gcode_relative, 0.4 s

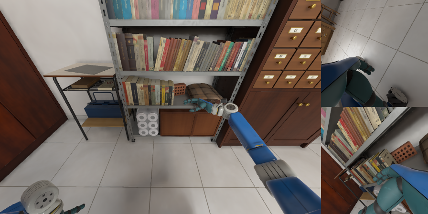R 690 -171 628, -17 98 -14, 99 17 0, 80, tips 15 -1 125, 21 94 125, 4 94 125. L 224 346 363, 29 -30 -91, 93 -14 34, 96, tips 15 12 123, 21 -106 124, 4 -106 125. Base. Head 0 34. Camera 140 0 999, 82 0 -57, 0 -100 0

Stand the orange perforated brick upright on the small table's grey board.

T1 G91 G1 X0.0 Y0.0 Z0.0 A0.0 B0.0 C0.2 S79.6
M100 (base) 19.3 0.0 -0.1
